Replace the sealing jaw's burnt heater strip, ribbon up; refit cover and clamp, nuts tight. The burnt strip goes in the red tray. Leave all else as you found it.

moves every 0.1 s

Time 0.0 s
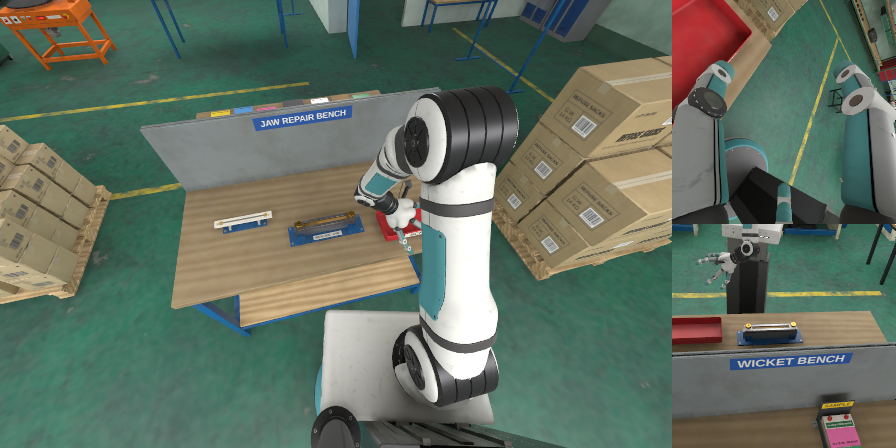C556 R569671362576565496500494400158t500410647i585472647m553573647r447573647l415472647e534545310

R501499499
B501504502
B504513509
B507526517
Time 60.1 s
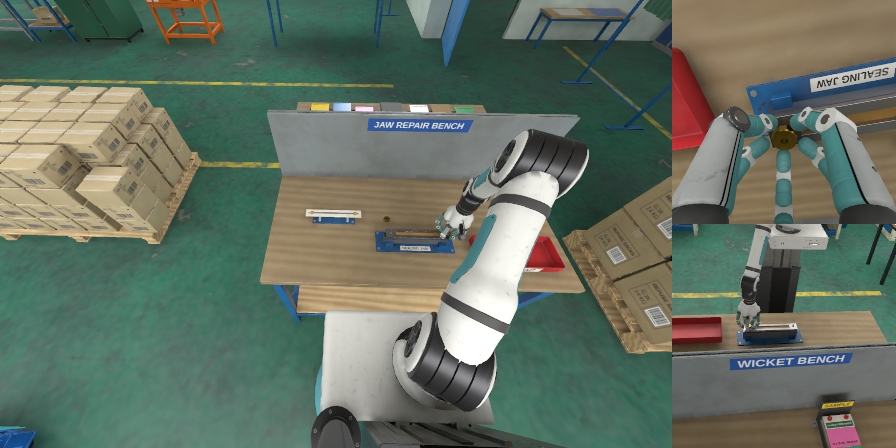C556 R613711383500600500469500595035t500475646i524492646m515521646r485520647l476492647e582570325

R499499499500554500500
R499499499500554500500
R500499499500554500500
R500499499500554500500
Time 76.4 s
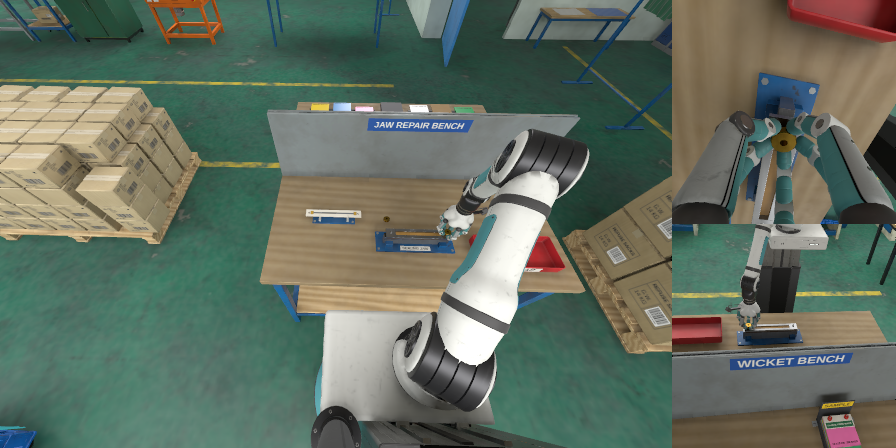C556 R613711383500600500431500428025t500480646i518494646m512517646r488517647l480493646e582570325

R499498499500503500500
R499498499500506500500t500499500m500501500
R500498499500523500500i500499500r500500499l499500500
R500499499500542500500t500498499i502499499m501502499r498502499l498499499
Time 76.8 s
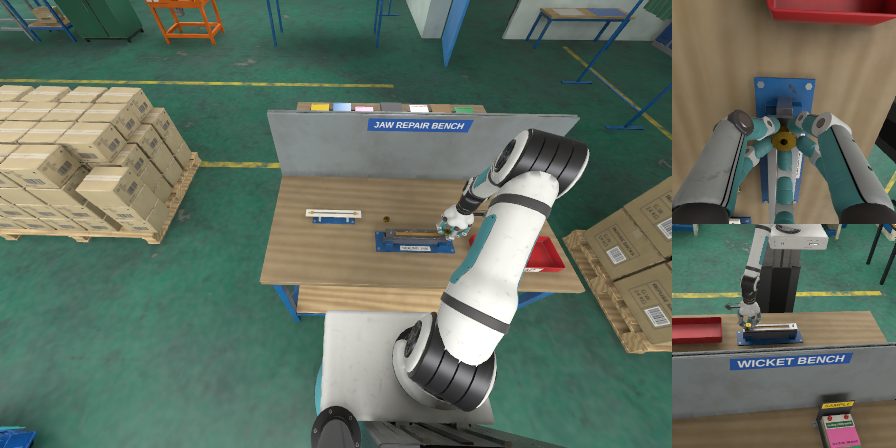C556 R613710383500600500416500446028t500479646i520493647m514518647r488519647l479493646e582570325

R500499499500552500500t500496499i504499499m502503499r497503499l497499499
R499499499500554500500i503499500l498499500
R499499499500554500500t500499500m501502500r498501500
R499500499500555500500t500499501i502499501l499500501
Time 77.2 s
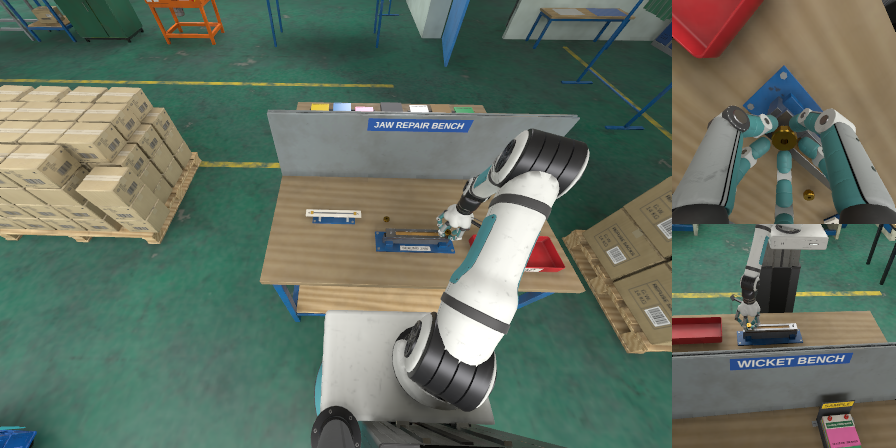C556 R613710383500600500402500522034t500475646i523492646m515520646r485521646l476492646e582570325

R500500499500555500500r500500501
R500499499500554500500l499500500
R500499499500554500500i501500500m500501501
R500499499500555500500
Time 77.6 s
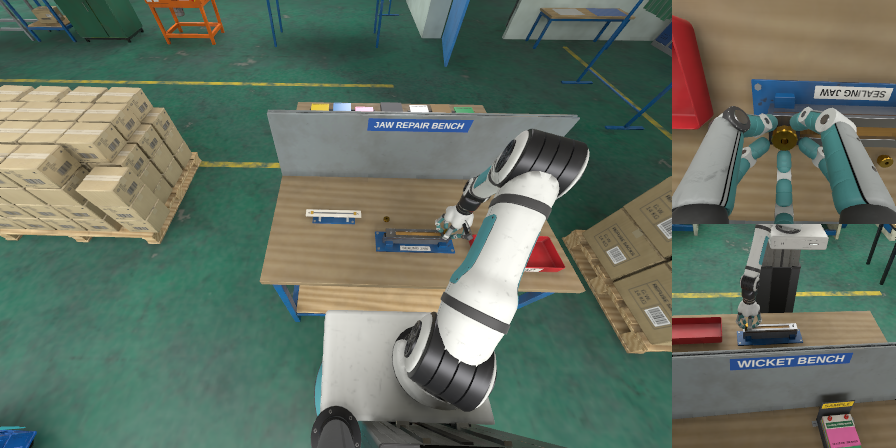C556 R613711383500600500448500586036t500474646i524492647m515521646r485521647l476492646e582570325

R500499499500555500500
R500499499500554500500
R499499499500554500500
R499499499500554500500
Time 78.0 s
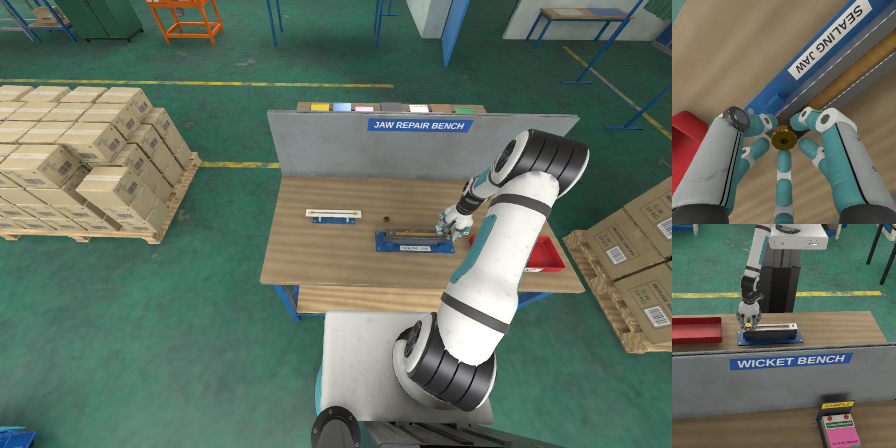C556 R613711383500600500525500597036t500474646i524492647m515522647r485521647l475492646e582570325

R500499499500554500500
R500499499500555500500
R500499498500555500500
R500499499500554500500
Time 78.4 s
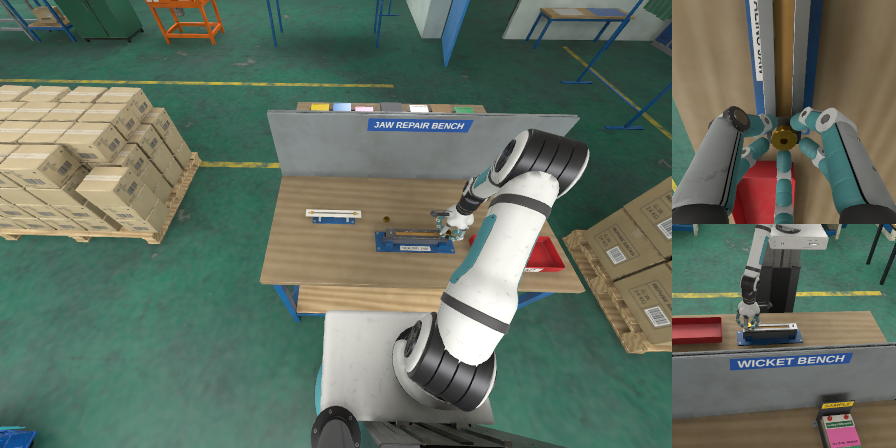C556 R613711383500600500587500549036t500474646i524492647m515522647r485521647l475492646e582570325

R500499499500554500500
R499499499500555500500
R499499499500555500500
R500499499500554500500
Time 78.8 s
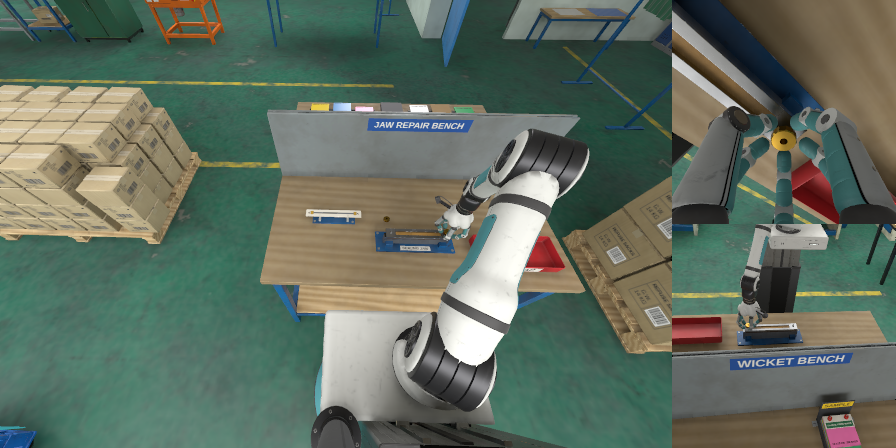C556 R613711383500600500596500472036t500474646i524492647m515522647r485521647l475492646e582570325

R500499499500554500500
R500499499500554500500
R500499499500555500500
R500499499500555500500
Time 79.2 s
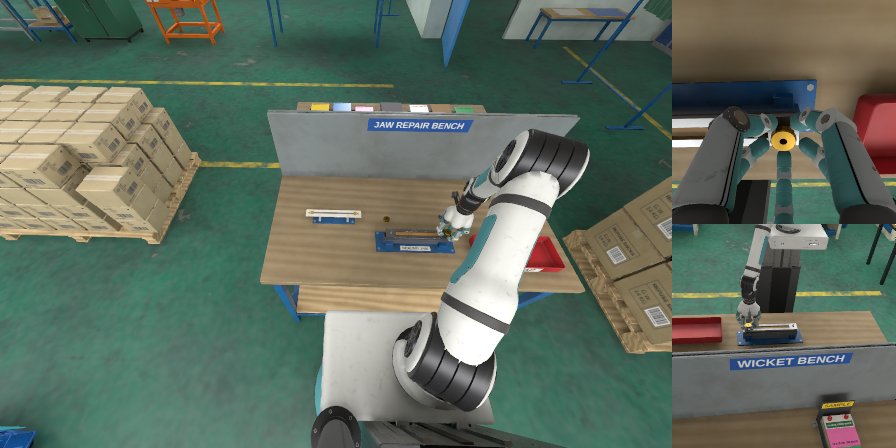C556 R613711383499600500547500411036t500474646i524492647m515522647r485521647l475492646e582570325

R500499499500554499500
R500499499500554499500
R499499499500546500500
R499499499500526500500
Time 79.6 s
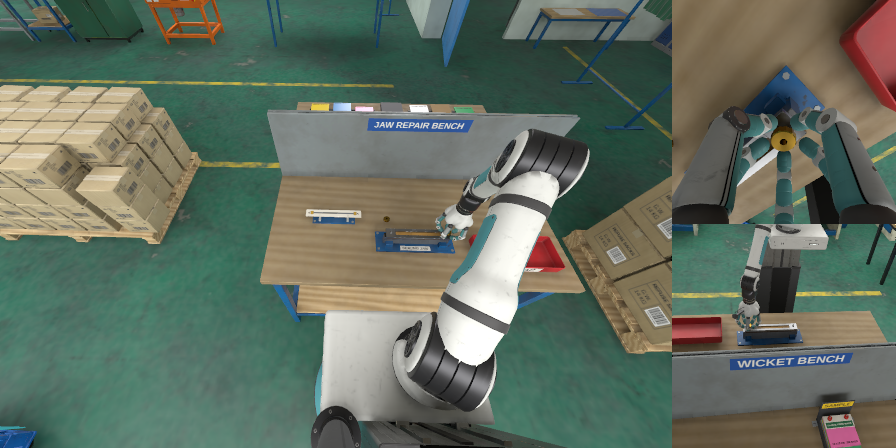C556 R613711383500600500479500402036t500474646i524492647m515522647r485521647l475492646e582570325

hold
hold
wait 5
Rt500502500i497501500m498497500r502497500l502501500
R499500499500499500500t500505500i495502500m497495500r503495500l504501500
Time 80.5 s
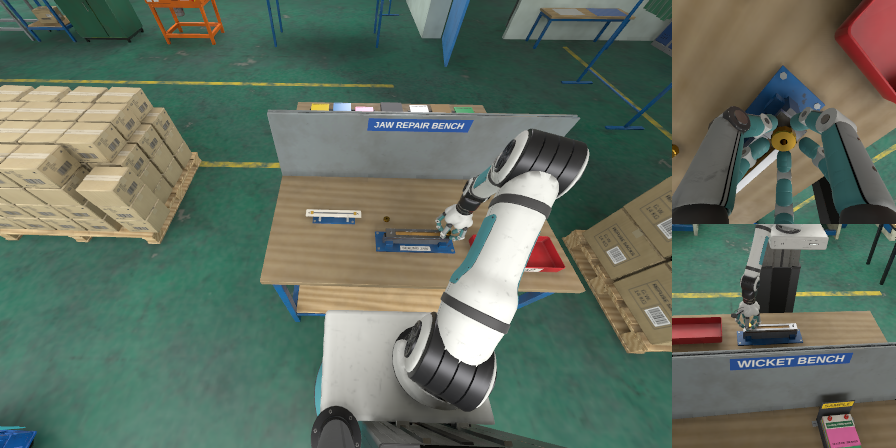C556 R613711383500600500476500403035t500475646i524492647m515521647r485521647l476492646e582570325

R499500499500497500500m497495500r503495500l504501500
R500499499500496500500t500505500i495502500m497495500r503495500l504501500
R500499499500492500500t500499500i496501500m497496500r501499500l505501500
R500499499501485500500t500501500i499500500m499498499r502498499l502501500
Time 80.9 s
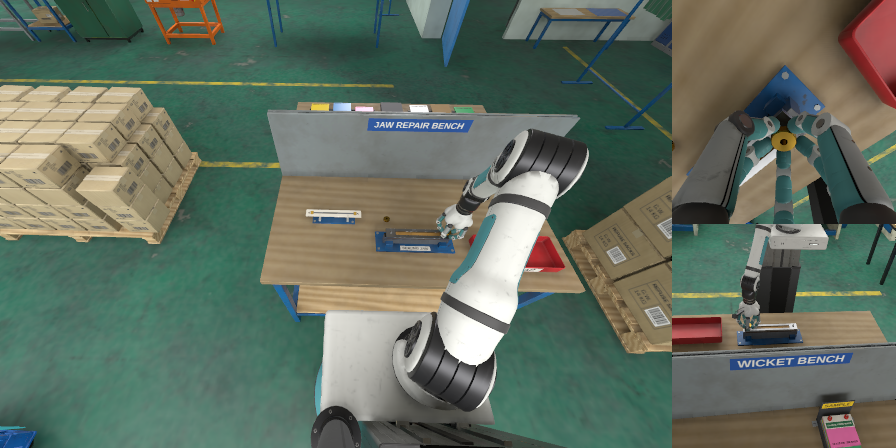C556 R613711383500600500483500401027t500478647i520494647m512517648r487517648l480493647e582570325

R500499499501470500500t500507496i491503495m494491494r507491494l508503496
R500499499500455500500t500514493i483505490m490484489r512485489l515506491
R500499499500448500500t500517490i478507485m487480485r515480485l521508486
R500498499500446500500t500516491i479506486m488480486r514481486l520508487
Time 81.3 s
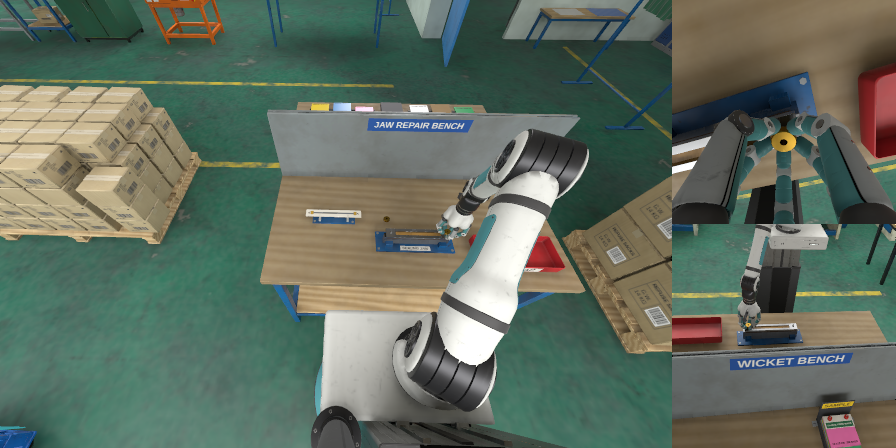C556 R613711383500600500540500408023t500480646i518494646m511516646r489515646l482493646e582570325

R500498499500446500500i479506487l519508488
R500498499500446500500m489480487
R500498499500447500500
R500498499500447500500
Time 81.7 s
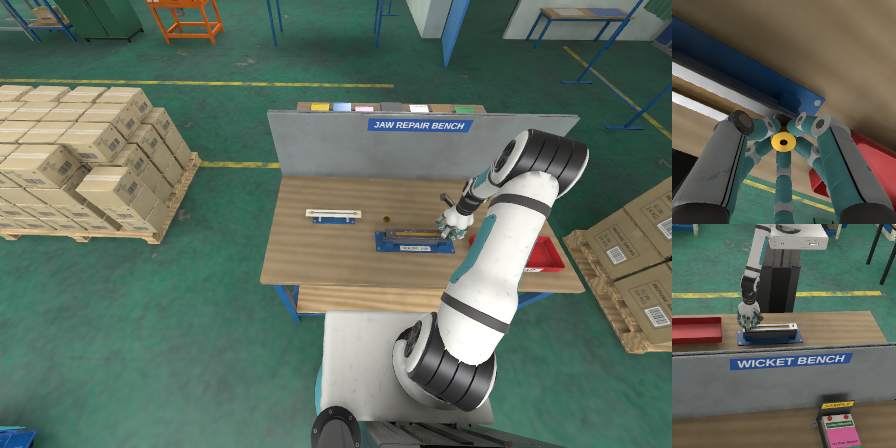C556 R613711383500600500593500463023t500480646i518495646m510516646r489515646l482493646e582570325

R500498499500446500500
R500498499500446500500
R500498499500447500500i479505487m490480487r513482487l518509488
R500498499500447500500
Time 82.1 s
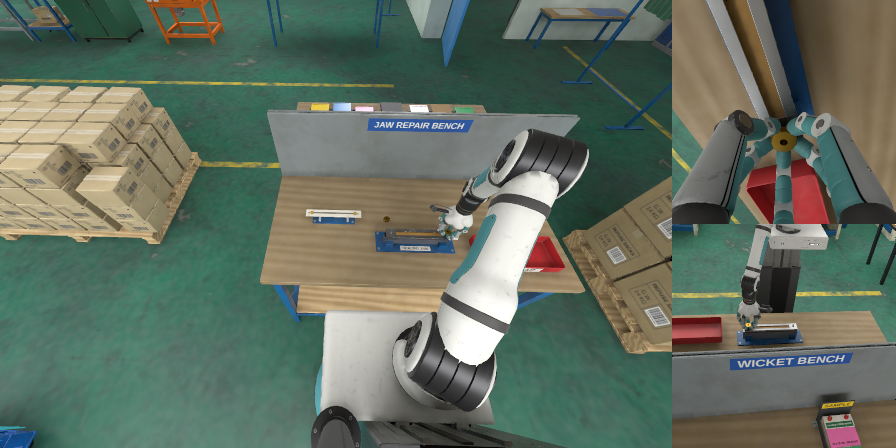C556 R613711383500600500592500540023t500480646i518494646m510516646r489515646l482493646e582570325

R500498499500446500500
R500498499500446500500
R500498499500446500500
R500498499500447500500
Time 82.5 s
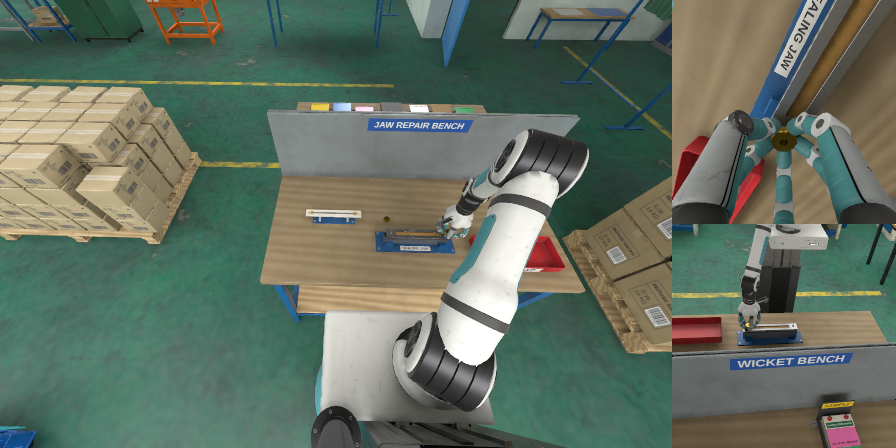C556 R613711383500600500536500593023t500480646i518494646m511516646r489515646l482494646e582570325

R500498499500447500500
R500498499500446500500m490479487l518509488
R500498499500446500500
R500498499500446500500
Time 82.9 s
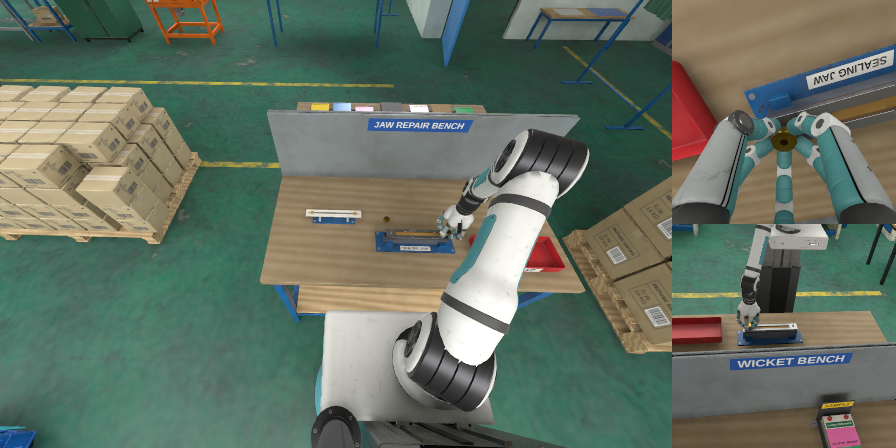C556 R613711383500600500460500592023t500480646i518494646m511516646r489515646l482494645e582570325

R500498499500446500500
R500498499500447500500
R500498499500447500500
R500498499500446500500
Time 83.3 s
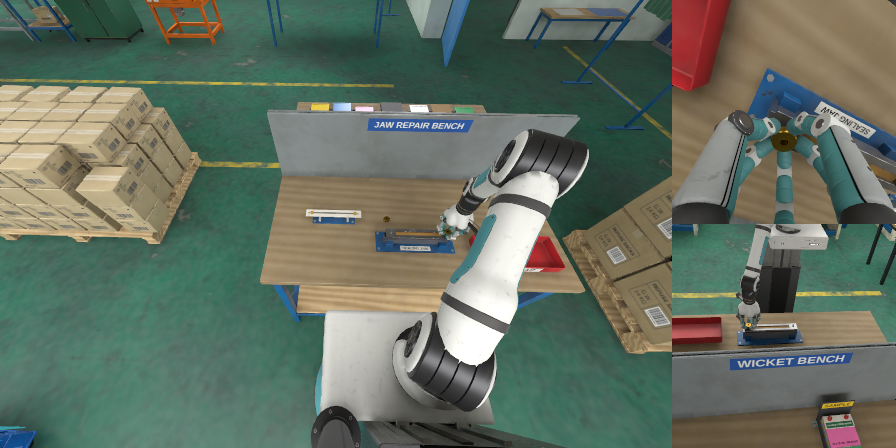C556 R613711383500600500407500537023t500480646i518494646m511516646r489516646l482494645e582570325

R500498499501446500500
R500498499501446500500
R500498499500447500500i479506487r511481487
R500498499500447500500
